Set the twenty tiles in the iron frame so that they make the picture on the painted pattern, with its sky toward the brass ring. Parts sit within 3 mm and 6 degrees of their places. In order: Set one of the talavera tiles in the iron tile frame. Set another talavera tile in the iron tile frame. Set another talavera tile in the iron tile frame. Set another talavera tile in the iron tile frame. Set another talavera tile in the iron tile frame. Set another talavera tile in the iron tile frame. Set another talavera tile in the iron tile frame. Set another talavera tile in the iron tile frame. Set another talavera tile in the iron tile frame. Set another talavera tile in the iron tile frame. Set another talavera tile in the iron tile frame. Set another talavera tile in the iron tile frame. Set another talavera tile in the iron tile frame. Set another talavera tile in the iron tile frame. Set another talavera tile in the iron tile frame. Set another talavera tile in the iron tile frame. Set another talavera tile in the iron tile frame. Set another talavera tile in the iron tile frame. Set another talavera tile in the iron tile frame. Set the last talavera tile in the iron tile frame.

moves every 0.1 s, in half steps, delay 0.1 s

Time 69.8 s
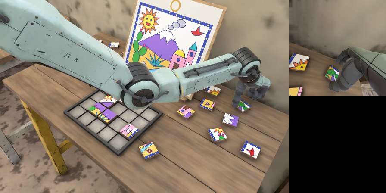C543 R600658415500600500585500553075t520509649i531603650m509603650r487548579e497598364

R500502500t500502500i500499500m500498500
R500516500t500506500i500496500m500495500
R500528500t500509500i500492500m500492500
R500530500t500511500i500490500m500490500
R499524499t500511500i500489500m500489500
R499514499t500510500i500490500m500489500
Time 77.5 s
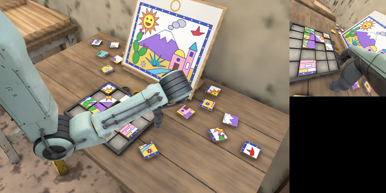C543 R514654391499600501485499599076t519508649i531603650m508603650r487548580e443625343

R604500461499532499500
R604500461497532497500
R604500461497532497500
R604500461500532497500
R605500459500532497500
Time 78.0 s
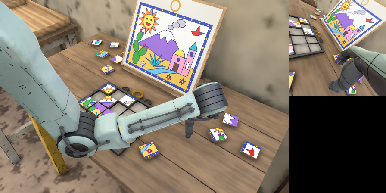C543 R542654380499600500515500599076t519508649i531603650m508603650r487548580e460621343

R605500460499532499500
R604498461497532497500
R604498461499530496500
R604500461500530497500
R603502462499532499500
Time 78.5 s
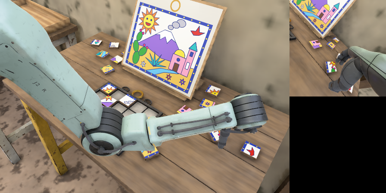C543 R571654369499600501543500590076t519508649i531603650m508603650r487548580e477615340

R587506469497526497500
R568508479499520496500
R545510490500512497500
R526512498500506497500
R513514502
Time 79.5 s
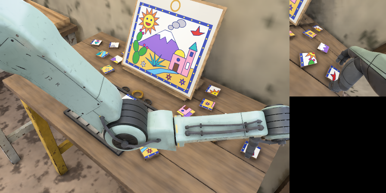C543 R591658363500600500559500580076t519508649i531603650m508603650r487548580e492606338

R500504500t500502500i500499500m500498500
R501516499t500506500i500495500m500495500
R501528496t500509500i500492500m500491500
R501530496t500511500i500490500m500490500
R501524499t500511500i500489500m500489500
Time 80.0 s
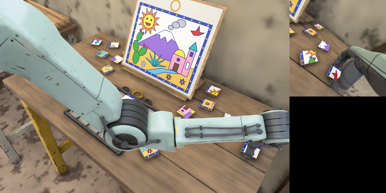C543 R592662362500600500559500580062t519515649i531597650m508596650r487548580e492606338

R500512500t500510500i500489500m500493500
Rt500503500i500495500m500494500
Rt500501499i499499499m500498499
Rt501506499i499497499m500496499r500501498
Rt501511498i499495499m500495498r500500496
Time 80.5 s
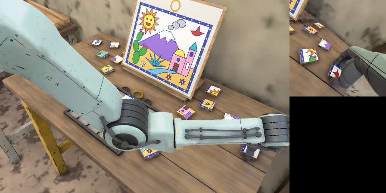C543 R592664362500600500559500580049t519521648i531589650m508589650r487548580e492606338

Rt501512498i500494499
Rt501513498i500493499m500493498r500500496
R499490501r500500497
R497474500500502500500i499493499r500500497
R492462494500508500500r500501497
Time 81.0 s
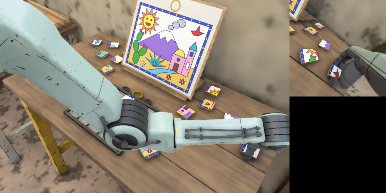C543 R592663362500600500560500580047t520522648i531588650m509588650r487548574e492606338

R480458488500514500500
R471456481500526500500r500501497
R458462474499536501500
R445478466499548501500m499494499r500501497
R436492459500558500500
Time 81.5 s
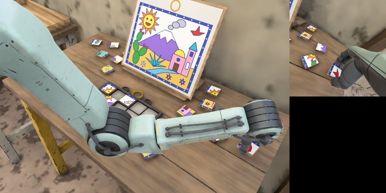C543 R584652357500600500577500564047t520522648i531588650m509588650r487550569e482612338

R430500456500562500500
R429500455499562501500r499501499
R430502453499562501500
R432502455499562501500
R430502456499562501500
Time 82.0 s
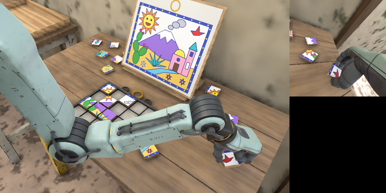C543 R565652345501600501600499510047t520522648i531588650m508588650r486551567e456622339

R429500455499562501500
R429500455499564501500
R432502455499564501500
R432502455499562501500
R432502455500562503500
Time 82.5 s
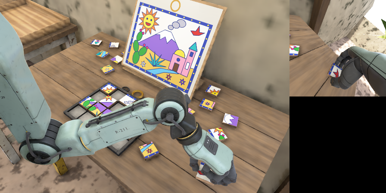C543 R545652332501600501588499452047t520522648i531588650m508588650r486551567e437625340

R439502459499556504500
R450500468497546503500
R464500477499532501500
R478502485499520501500
R489502491499512504500
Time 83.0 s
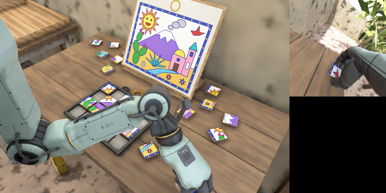C543 R531652323501600501560500420047t520522648i531588650m508588650r486551567e429625340

hold
R500500500
hold
hold
B500500503
B500500508
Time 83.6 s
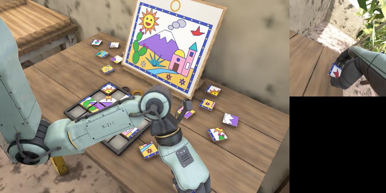C543 R530652323500600500557500418047t520522648i531588650m508588650r486551567e430625340

B500500515
B500500522
Rt500512498 B500500528
B500500533
B500500539
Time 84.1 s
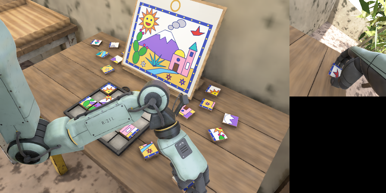C543 R530652330499600500562500422047t519522648i531588650m508588650r486551567e429625341

B500500544
R500500503 B500500549
B500500553
B500500557
B500500560
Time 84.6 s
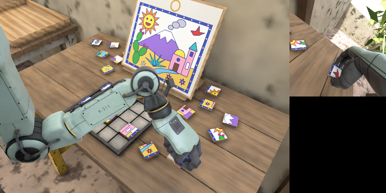C543 R528652350499600500575500434047t519522648i531588650m508588650r486551567e426625342

B500500563
B500500565
B500500567
R500498500502498499500 B501500568
B501500568
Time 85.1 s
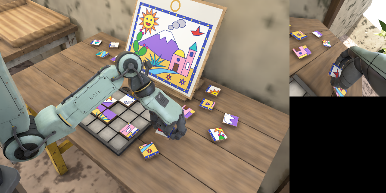C543 R519652375500600500589500454047t519522648i531588650m508588650r486551567e421625343

B500500568
B500500567
B500500566
B500500564
B500500561
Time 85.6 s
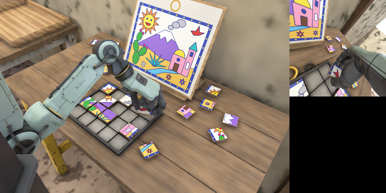C543 R502652399500600500598500479047t519522648i531588650m508588650r486551567e416625343

B500500557
B500500554
B500500550
B500500545
B500500540
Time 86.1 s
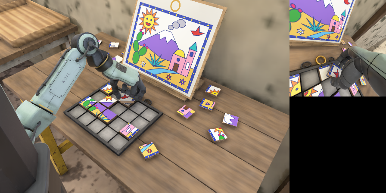C543 R484652415500600500600500501047t519522648i531588650m508588650r486551567e412625342

R500500498 B500500534
B500500529
B500500523
B500500517
R502500501500502500500 B500500510
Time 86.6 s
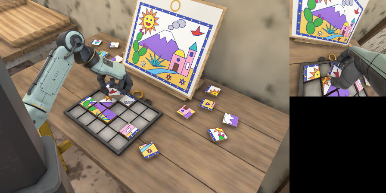C543 R472652423500600500599500513047t519522648i531588650m508588650r486551567e410625341

hold
B505500494
B513500482
B522499469
R499502504 B529499459
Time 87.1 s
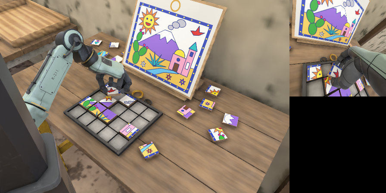C543 R472652424500600501599500512047t519522648i531588650m508588650r486551567e410625343

B535498452
R502500501 B539498446
B541498443
B542498442
B540498444
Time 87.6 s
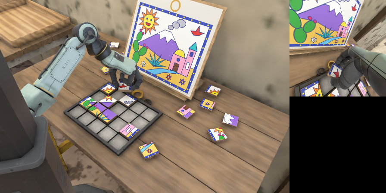C543 R484652431500600500600500493047t519522648i531588650m508588650r486551567e407625363

B536498449
B531498457
B524499468
B515499480
R498498498 B506500491
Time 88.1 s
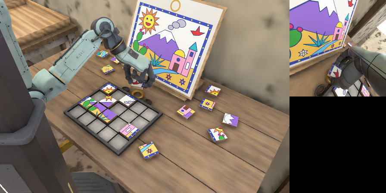C543 R497652436500600500597500475047t519522648i531588650m508588650r486551567e409625383

R498498498500500498500
hold
hold
hold
hold
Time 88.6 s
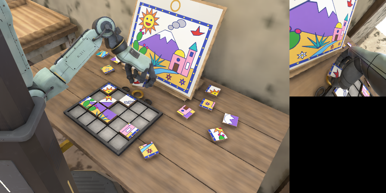C543 R498652436500600500596500474047t519522648i531588650m508588650r486551567e409625384

hold
hold
R503500486500506500500
R510502469500514500500
R516504449500522500500
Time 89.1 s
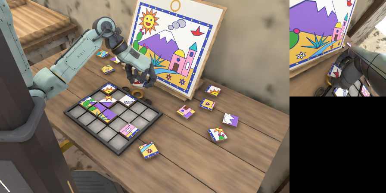C543 R498652434500600500596500472047t519522648i531588650m508588650r486551567e408625384

R519504430500528500500
R524506414500534500500
R527506406500540500500
R524508416498536500500
R519510432498526500500
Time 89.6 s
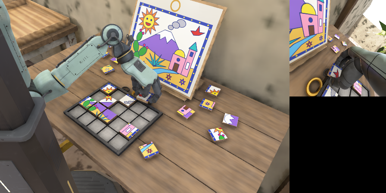C543 R504654414500600501584501446047t519522648i531588650m508588650r486551567e407625384

R513514455498516500500
R506514474
R503512488498502498500
R501512492
hold
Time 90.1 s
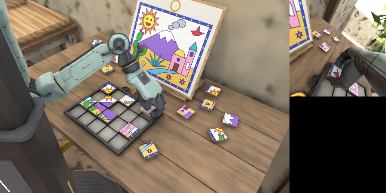C543 R507657403500600501576501435047t519522648i531588650m508588650r486551567e407625384

hold
hold
R498508502t500509499i500495499m500495498
R498514502t500503500i500498500m500498500
R498512500500498500500t500499500i500501500m500501500
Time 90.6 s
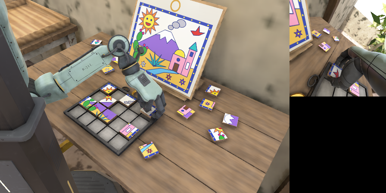C543 R507659402500600500576500435047t519522648i531588650m508588650r486551567e406625384

R500508500
Ri500501500m500501500
R498500500t500499500i500501500m500501500
R498488500t500497500i500503500m500503500
R496476502t500496500i500506500m500506500r500499504
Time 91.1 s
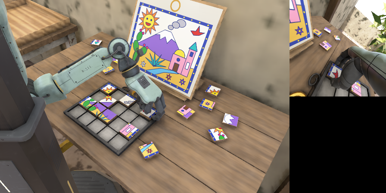C543 R507661403500600500576500435051t519520648i531590650m508590650r486551567e405625383

R490474507t500498500r500499506
R479478514t501499500r501499506
R464482527500498500500r501499506
R447486538500494502500r500499506
R431492551500492502500r500499505
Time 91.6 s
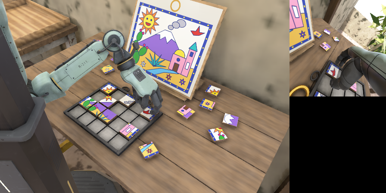C543 R502655406501600500577500436060t519517648i531595650m508596650r487550574e404625382

R424498561500488500500r500499503
R425502567500484502500
R427502569500482502500
R431502573502480502500
R433502577502476504500
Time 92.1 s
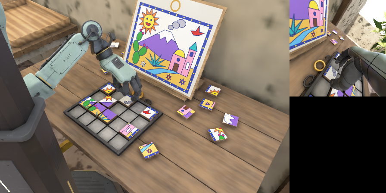C543 R482653423501600499584498446060t520516648i531595650m508596650r487548580e401624374

R436500583502470504500
R440500586502466504500
R446502590502464504500
R450502594500460502500
R457500595500454502500
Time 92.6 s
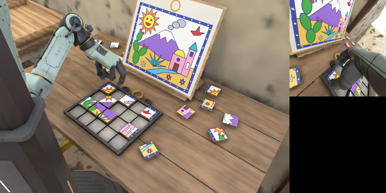C543 R465654445501600499596499471060t520516648i531595650m508596650r487548580e406624374

R461500597502450504500
R467500601502448504500
R475500602502444502500
R481500604502442502500
R485500601502440502500
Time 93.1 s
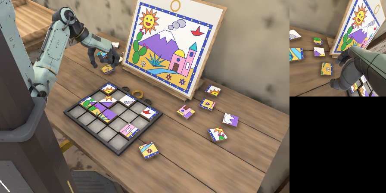C543 R455654472500600499598500518060t520516648i531595650m508596650r487548580e410625383

R493498599504440502500
R499498596504440502500
R503500594504438500500
R506500592504438500500
R510498588502440502500
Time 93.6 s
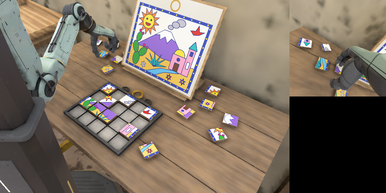C543 R453654498500600499573501569060t520516648i531595650m508596650r487548580e414625397

R514498587502440502500
R516500587504440500500
R520500583504442500500
R519502571504452502500
R518506555502462502500
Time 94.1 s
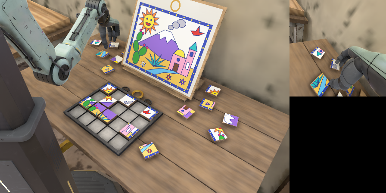C543 R457654522500600499524501597060t520516648i531595650m508596650r487548580e423620416

R515510537502476500500
R512512523504490500500
R509514511
R507510508502498500500
R504506504
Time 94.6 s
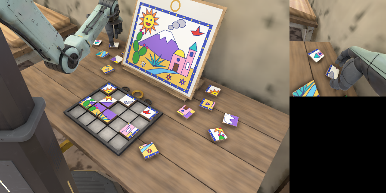C543 R460657532500600500505500600060t520516648i531595650m508596650r487548580e428616424

hold
hold
hold
R498514500
R498530502
